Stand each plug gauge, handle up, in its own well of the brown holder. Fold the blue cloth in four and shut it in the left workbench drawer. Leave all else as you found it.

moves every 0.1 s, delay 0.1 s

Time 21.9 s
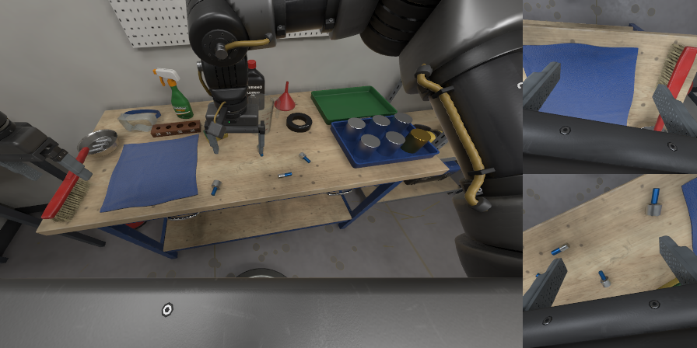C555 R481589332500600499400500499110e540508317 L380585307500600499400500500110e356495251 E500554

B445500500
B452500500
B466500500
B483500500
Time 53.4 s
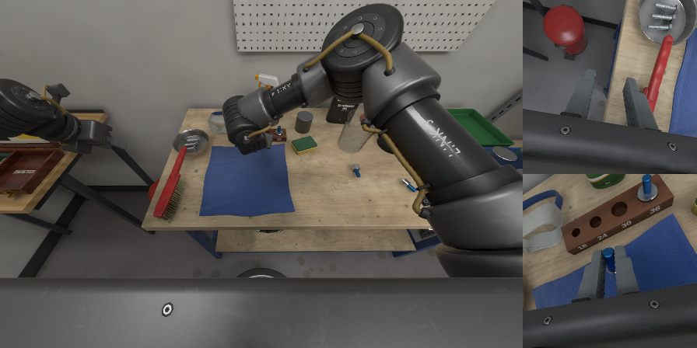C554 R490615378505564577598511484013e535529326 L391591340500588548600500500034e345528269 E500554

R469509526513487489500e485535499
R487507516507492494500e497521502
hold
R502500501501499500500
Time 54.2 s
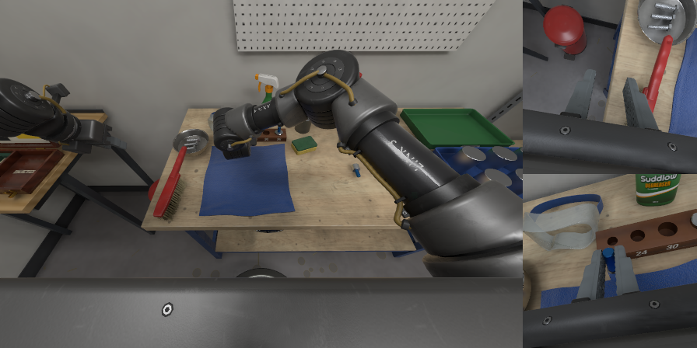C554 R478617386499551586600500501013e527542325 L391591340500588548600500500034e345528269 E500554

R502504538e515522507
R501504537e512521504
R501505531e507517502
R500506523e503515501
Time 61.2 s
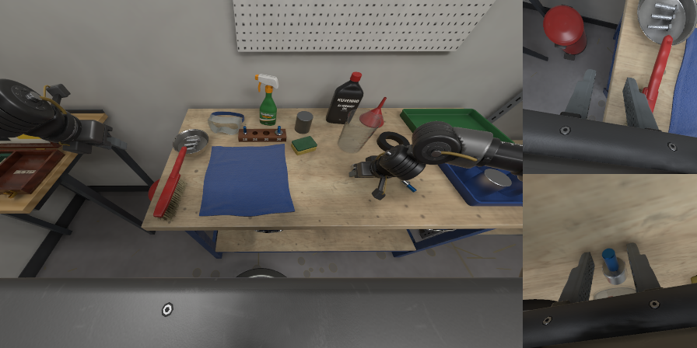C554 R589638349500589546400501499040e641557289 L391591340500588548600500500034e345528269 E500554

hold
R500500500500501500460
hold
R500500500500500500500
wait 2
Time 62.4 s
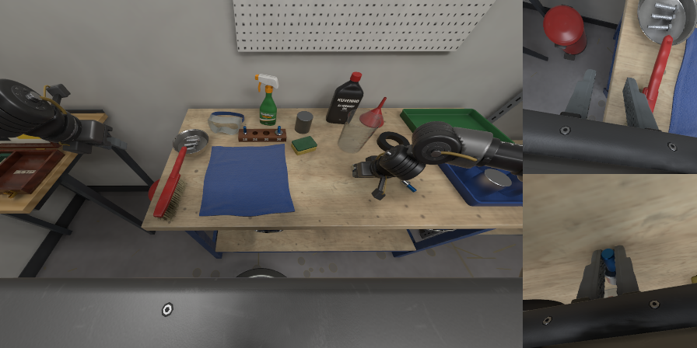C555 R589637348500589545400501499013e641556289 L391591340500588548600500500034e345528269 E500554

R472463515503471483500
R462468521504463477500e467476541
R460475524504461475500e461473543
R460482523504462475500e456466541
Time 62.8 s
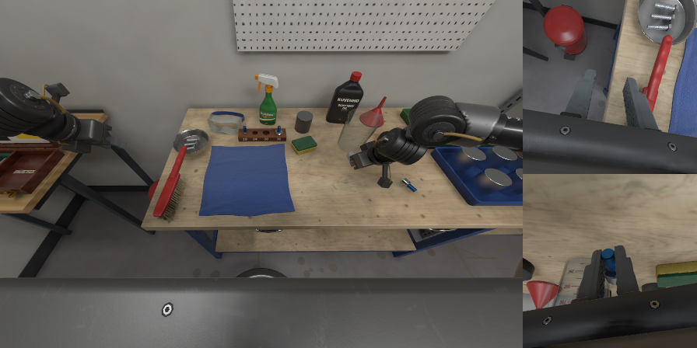C554 R580623353501587549407519469013e634547299 L391591340500588548600500500034e345528269 E500554

R460484522504462475500e456470536
R459486521505462474500e455477533
R457488520505462474500e453479530
R458491520505464474500e450477527
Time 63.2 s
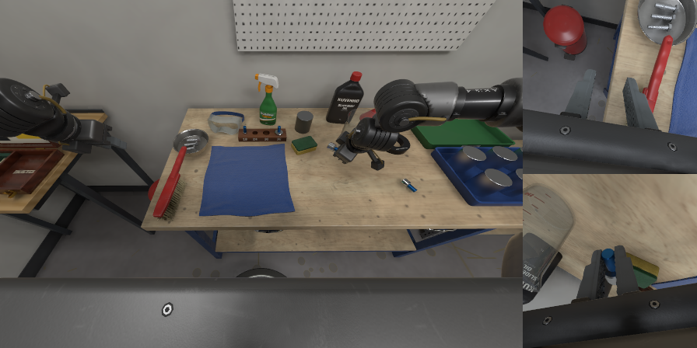C554 R565617362504584555445548432013e617537313 L391591340500588548600500500034e345528269 E500554

R457491520504464473500e449480524
R456492519505464472500e448488522
R456493518505465472500e450493519
R456494518505465471500e451494516
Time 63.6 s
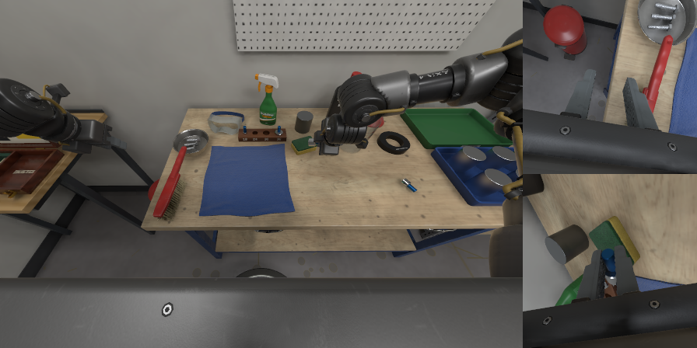C555 R548614369505578562501562421013e598530323 L391591340500588548600500500034e345528269 E500554

R455495518505466471500e451495513
R454497517505466470500e450496511
R453499516506467470500e451500509
R453500516506467469500e453504507
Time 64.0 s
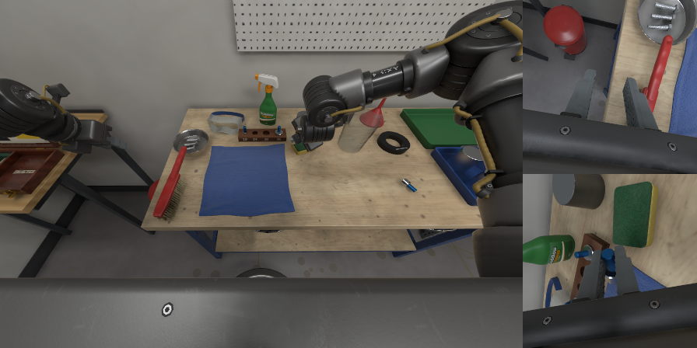C555 R531612376505572569557555439013e579528328 L391591340500588548600500500034e345528269 E500554

R453502516506468469500
R453504516506468468500
R454507516506470469500
R462512516506476475500
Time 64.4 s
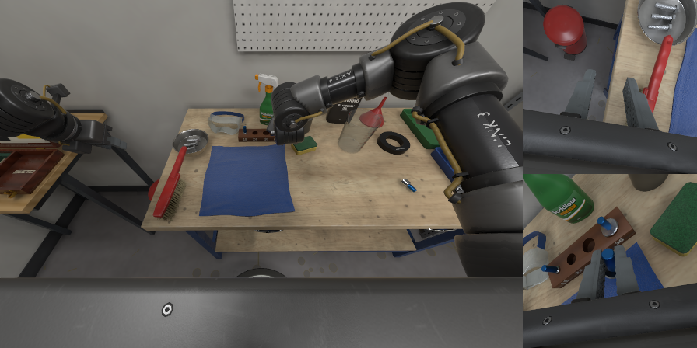C555 R513613383502565576593526475013e560529330 L391591340500588548600500500034e345528269 E500554

R473516515504483482500
R487512510503491490500
R496505504501496496500
hold
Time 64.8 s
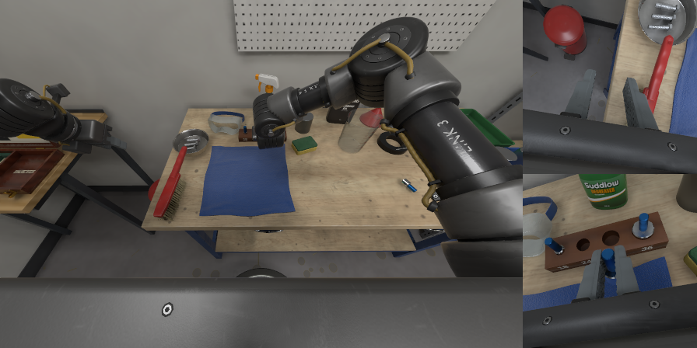C555 R502618388500560580600500500013e548534330 L391591340500588548600500500034e346528269 E500554

hold
hold
hold
R501502513
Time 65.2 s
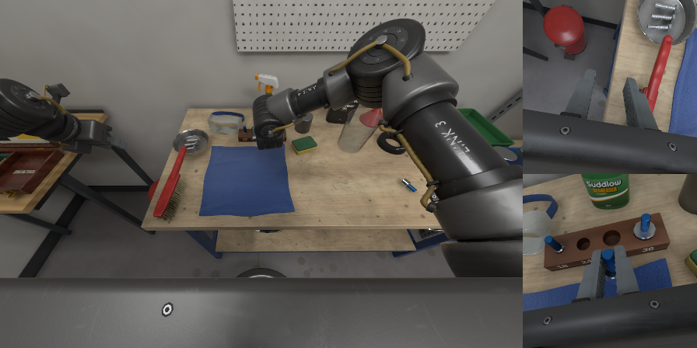C554 R502618388499560580600499501013e548534330 L391591340500588548600500500034e345528269 E500554

R501504526e509514503
R501506535
R501507535
R501507529
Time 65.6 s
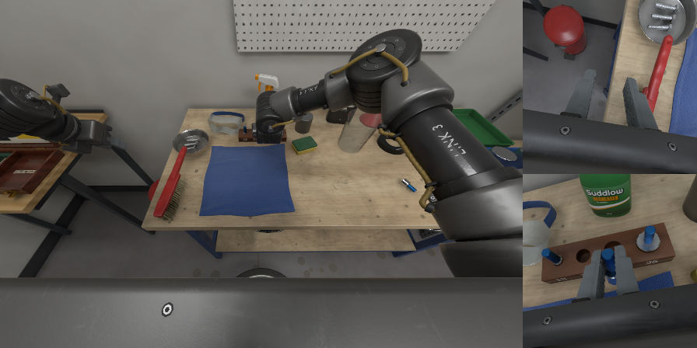C555 R502620398500561580600499501013e550539331 L391591340500588548600500500034e345528269 E500554

R500507521e501515502
R499507513e503515501
R500507508e504514501
R501506504503500501500
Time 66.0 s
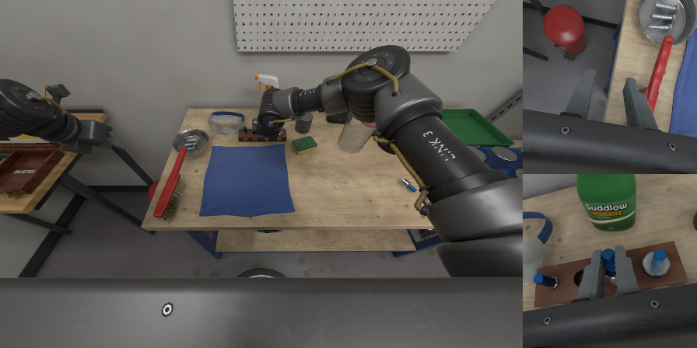C554 R502622405500560580600499501013e550543331 L391591340500588548600500500034e345528269 E500554

R501504502506500501500
R500504498510500500500
R500504497512500500500
R500509497511500500500
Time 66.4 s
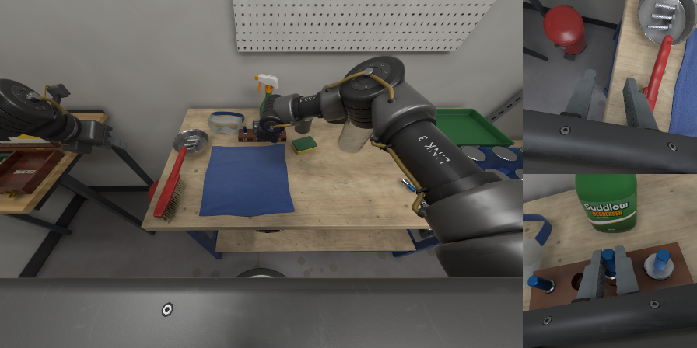C554 R502625406499555583600500501013e551547332 L391591340500588548600500500034e345528269 E500554

R501511498507500500500e501515501
R501508499504500500500
hold
hold
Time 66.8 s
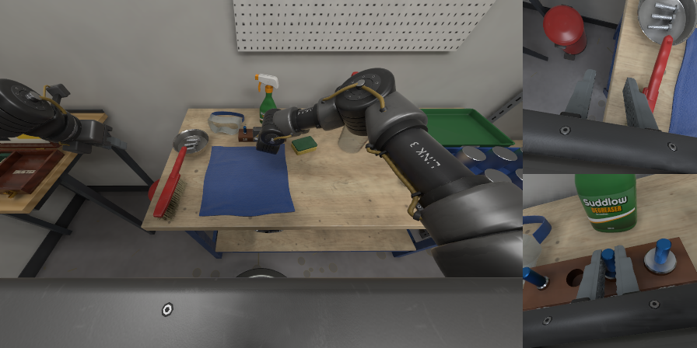C554 R502628405499545589600500501013e551552331 L391591340500588548600500500034e345528269 E500554

R500501500
hold
R500501500500500500521
hold
hold
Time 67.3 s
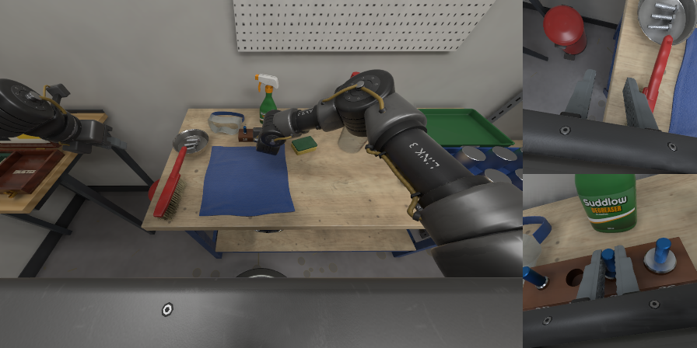C554 R502628405499545589600500501013e550552332 L391591340500588548600500500034e345528269 E500554

hold
hold
hold
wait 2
R500494495500500500506
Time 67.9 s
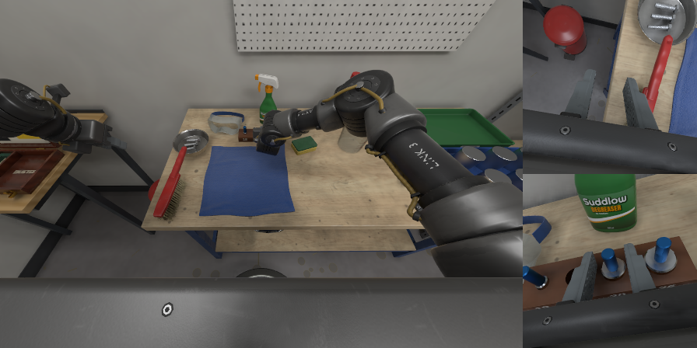C554 R502628405499545589600500501034e550552331 L391591340500588548600500500034e345528269 E500554

R500487488
R501474479
R503464472499501501500
R513455469496504505500e523477501
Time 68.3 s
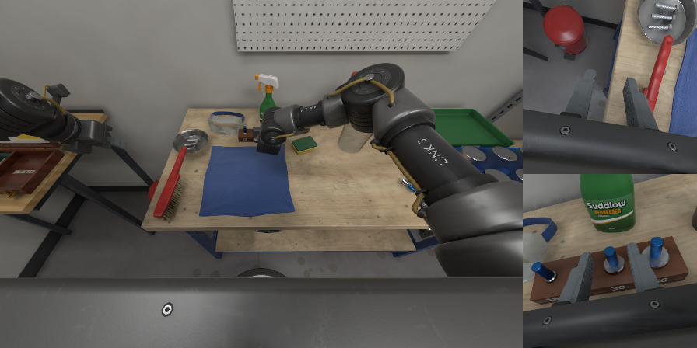C555 R502622399499545589600500501040e553549332 L391591340500588548600500500034e345528269 E500554

R525452468491509510500e528470499
R541458469487515516500e531457496
R552466469484520521500e533441490
R559475470483524524500e538435484
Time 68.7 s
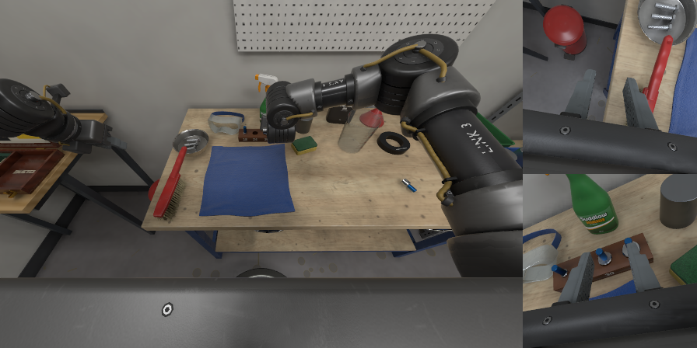C554 R512605388502556583598514488040e563538331 L391591340500588548600500500034e345528269 E500554

R562480469482526525500e549446480
R562485469482527525500e557462478
R562489469483528525500e563471474
R562491469484529524500e566480471
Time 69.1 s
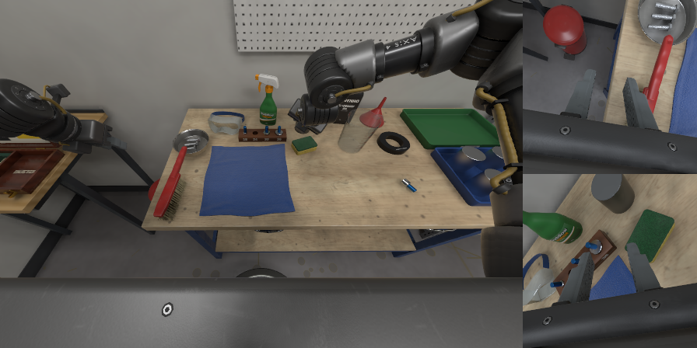C554 R535598376506574568580537453040e581518325 L391591340500588548600500500034e345528269 E500554

R563493468484530525500e570491467
R564494467485531524500
R565496467486532524500
R565499467487533523500
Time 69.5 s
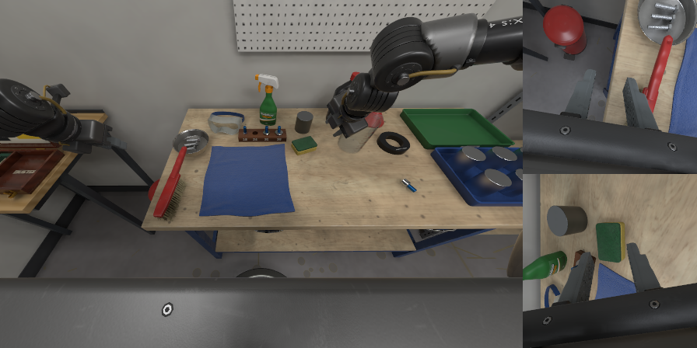C554 R558595365503586550541545421040e606513313 L391591340500588548600500500034e345528269 E500554

R565501467488534522500
R565503467489534520500e557517447
R564505466489534519500e552519444
R564507466490534518500
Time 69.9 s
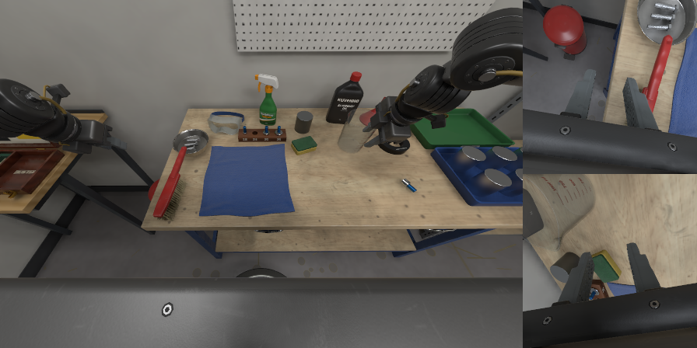C554 R583595352497593537491537407040e631519295 L391591340500588548600500500034e345528269 E500554

R563509466491534517500
R563513467492533515500
R563516467492533514500
R560520468493532512500
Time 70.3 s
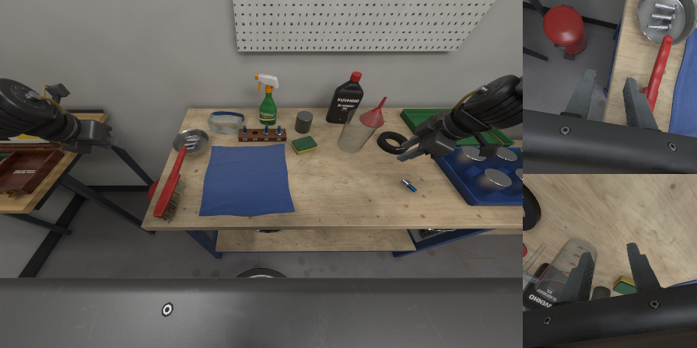C554 R607599340490595529445519419040e647530273 L391591340500588548600500500034e345528269 E500554

R558525469493532510500
R553535472494530508500
R546543477495527507500
R529545489497518504500
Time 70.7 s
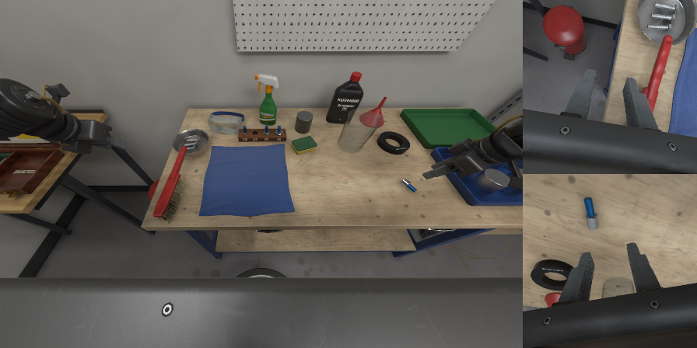C554 R628610329488596526415504447040e655542256 L391591340500588548600500500034e345528269 E500554

R513539499
R502525504
R499510503500500500500
hold
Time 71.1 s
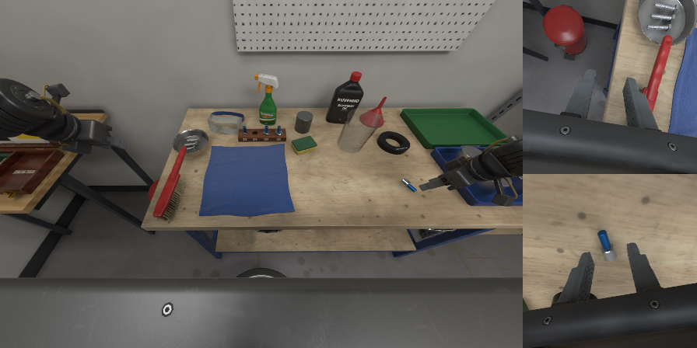C555 R633623327488596525410500457040e655547252 L391591340500588548600500500034e345528269 E500554

hold
hold
R500500500
R500501501
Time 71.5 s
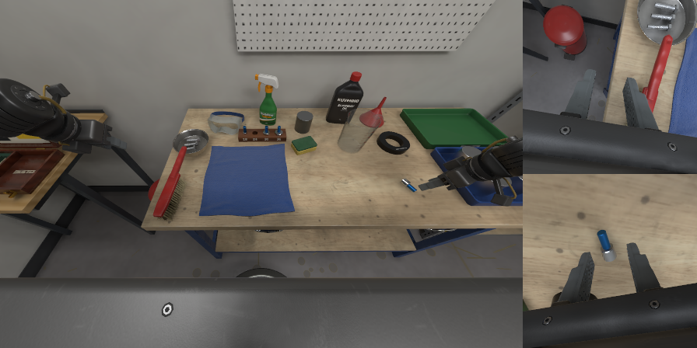C554 R633623328488596525410500457040e655547252 L391591340500588548600500500034e345528269 E500554

R500507503
R501514505500499500500
R503523507500498500500
R503528509
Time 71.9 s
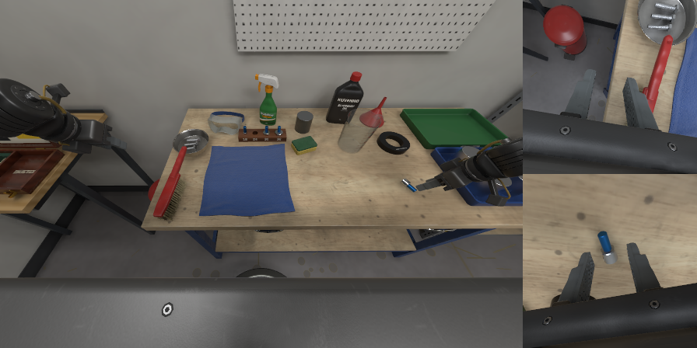C554 R634626329488596525410500456040e655547253 L391591340500588548600500500034e345528269 E500554

R502527509500498500500
R500522507
R499516504
R498511502
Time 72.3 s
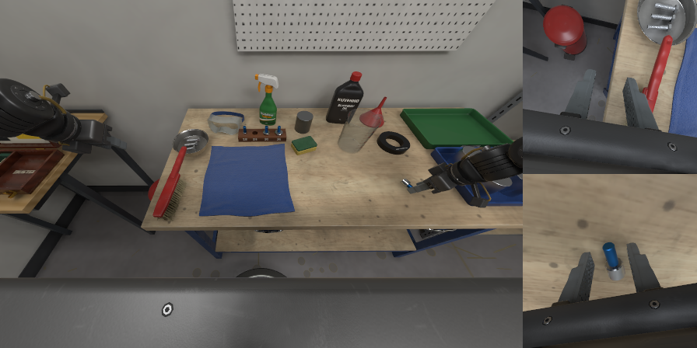C555 R634636332487596524411500454040e654548258 L391591340500588548600500500034e345528269 E500554

R499506501
hold
hold
hold
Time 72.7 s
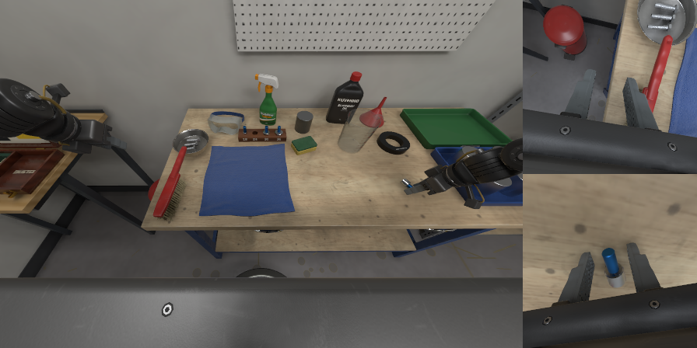C554 R634638332487596524411500454040e654548260 L391591340500588548600500500034e345528269 E500554

R500499500500500499460
hold
R499500500500500500500
hold
R500500500
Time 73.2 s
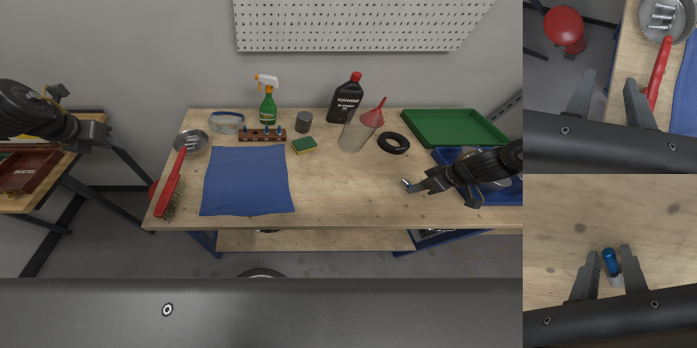C554 R634638332488596524411500454018e654548260 L391591340500588548600500500034e345528269 E500554

hold
hold
hold
R492489502500499499500
R481478506501497497500
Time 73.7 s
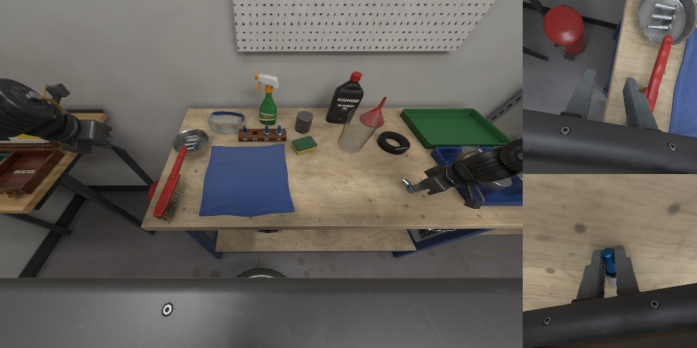C554 R634638332488596524411500454013e654548260 L391591340500588548600500500034e345528269 E500554

R464471511503488490500
R450472515504478482500
R439476519505472477500e479476555
R436480522505472476500e469473568
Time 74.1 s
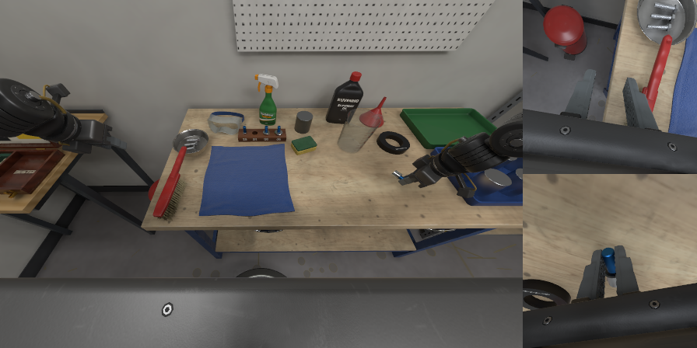C554 R619628337498596527422516439013e652545266 L391591340500588548600500500034e345528270 E500554

R436484522505473477500e458472574
R435486522505473478500e447476577
R434488522505473478500e432476579
R433489522505474479500e419471574
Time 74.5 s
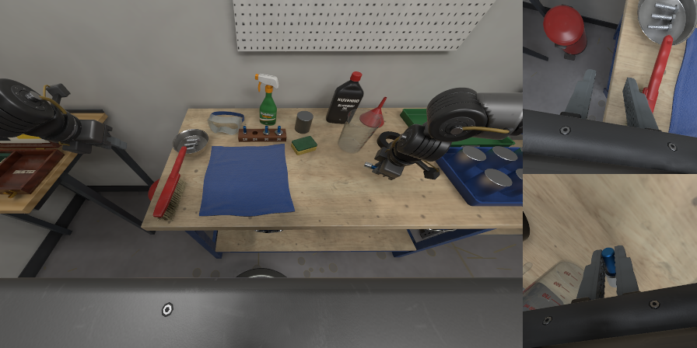C555 R595622345516592536457539419013e637535293 L391591340500588548600500500034e345528269 E500554

R432490522505474479500e403467568
R432490523506474479500e394468556
R432490523505474478500e386470543
R432491523506474478500e387481531
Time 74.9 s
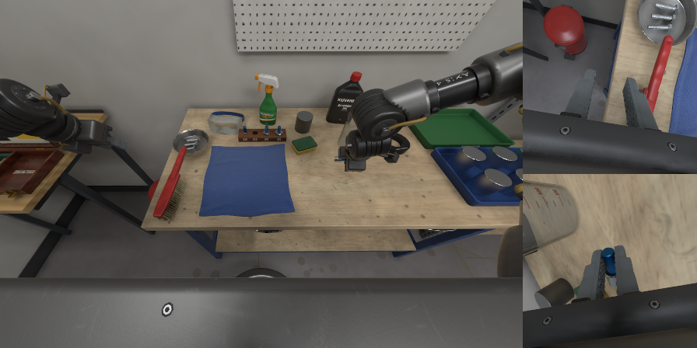C555 R570619353526583550499552414013e604523318 L391591340500588548600500500034e345528269 E500554

R431492523505474478500e388485517
R431494523505474478500e399495507
R430494525506473478500e408501499
R430495525506472478500
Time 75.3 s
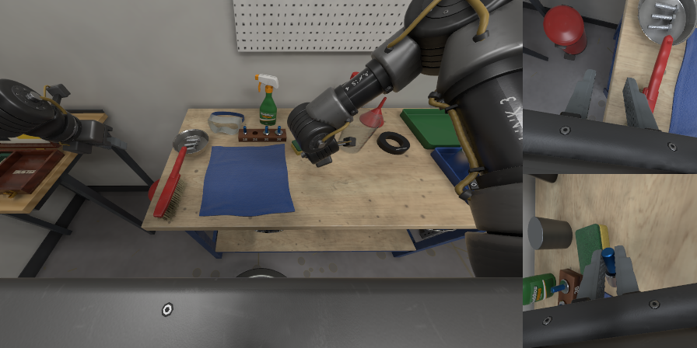C554 R544616362529571564542551425013e562517327 L391591340500588548600500500034e345528269 E500554

R431495525506472477500
R431497525506471476500
R430499525506470476500
R432500525506470476500e468527496
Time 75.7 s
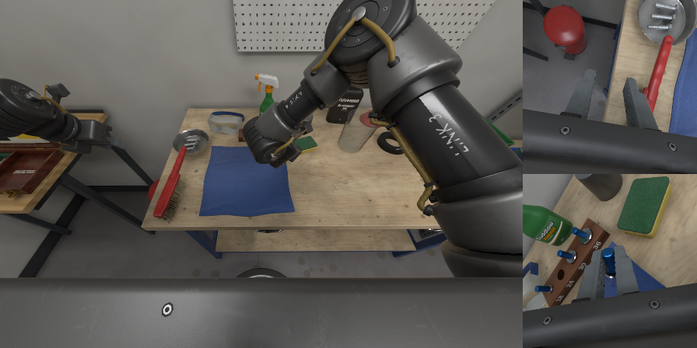C554 R518615372522558579579536451013e535522324 L391591340500588548600500500034e345528269 E500554

R435502526506469475500e485534503
R443505525506470476500e497535507
R459508522506475480500e506528507
R474509517504481486500e510520507
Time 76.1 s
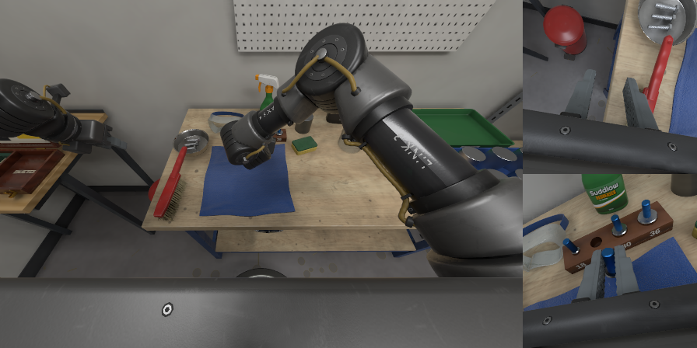C554 R494616381507547588599509488013e526533324 L391591340500588548600500500034e345528269 E500554

R489506510503489492500e510511505
R497502504e505505503
hold
hold
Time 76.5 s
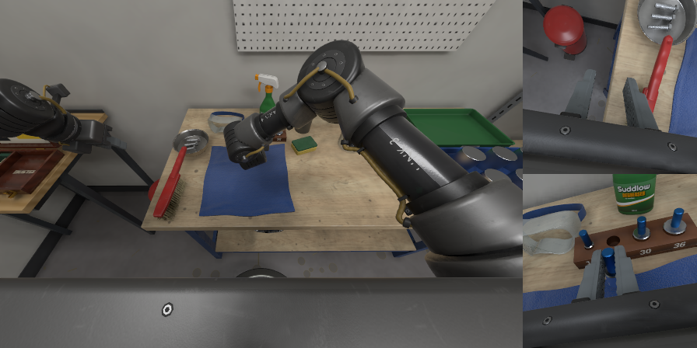C554 R489618385499543590600499501013e528539325 L391591340500588548600500500034e345528269 E500554

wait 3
R501500500
hold
R501500500
hold
hold
R500501510e508503502
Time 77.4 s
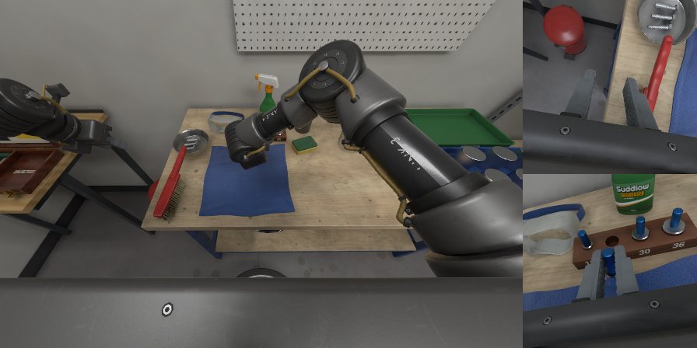C554 R489618385499544590600500501013e528539325 L391591340500588548600500500034e345528269 E500554

R500502521e515510506
R501502529e519512507
R501503530e516513507
R500502530e515513505
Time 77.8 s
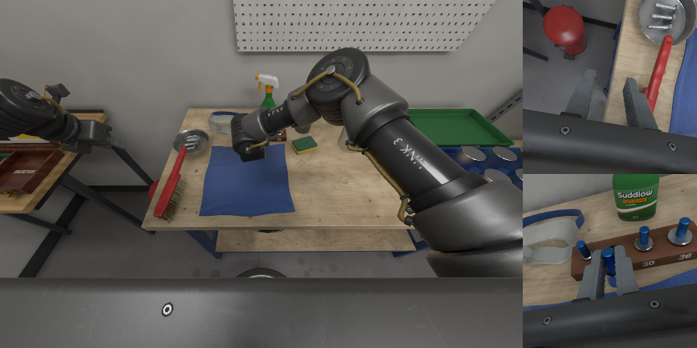C555 R489619393500544590600500500013e532542327 L391591340500588548600500500034e345528269 E500554

R500503529e511513504
R499504525e511516504
R500507520e510517503
R500508513e507515502
